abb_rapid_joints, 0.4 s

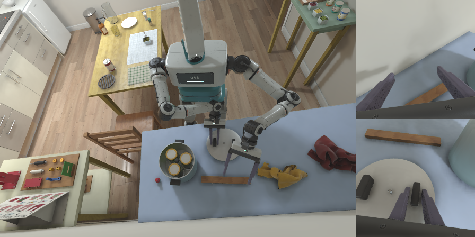R joints 86 -16 -116 101 -132 87 125, 382 114 36, 62 2 -79, 3 -100 0, 29. L joints 56 55 -47 111 -129 65 32, 615 236 221, 74 -22 -64, -28 -96 1, 108. Torso joints 365. Base. Camera 784 147 1161, -44 -23 -87, -15 97 -19
T_ROB_R: MoveAbsJ [86.1,-15.8,-115.7,101.0,-132.0,87.3,125.4], vmax, fine, tool0;
T_ROB_R: g_MoveTo 29.4;
T_ROB_L: MoveAbsJ [55.7,54.7,-47.0,110.9,-128.6,65.4,32.0], vmax, fine, tool0;
T_ROB_L: g_MoveTo 108.4;
Set_torso [365.2];
Set_base [0.0,0.0,0.0];

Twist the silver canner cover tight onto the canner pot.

T_ROB_R: MoveAbsJ [86.6,-15.5,-115.0,101.6,-131.6,87.6,125.2], vmax, fine, tool0;
T_ROB_R: g_MoveTo 0.4;
T_ROB_L: MoveAbsJ [55.7,54.7,-47.0,111.0,-128.7,65.5,32.1], vmax, fine, tool0;
